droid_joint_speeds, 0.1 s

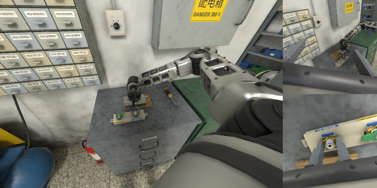R joints 91 52 -114 104 -96 67 -101, 423 -243 43, 0 0 -100, 43 90 0, 29. L joints 39 55 27 117 -55 81 -32, 331 255 512, 39 -92 -7, -87 -33 -37, 110. Torso joints 466. Base. Head -37 40. Camera 108 -51 499, 61 -46 -64, -60 -80 0

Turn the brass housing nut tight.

[0.00, 0.00, 0.00, 0.00, 0.00, 0.00, 0.00, 1.00, 0.00, 0.00, 0.00, 0.00, 0.00, 0.00, 0.00, 0.00, 0.000, 0.000, 0.000, 0.00, 0.00, 0.00]
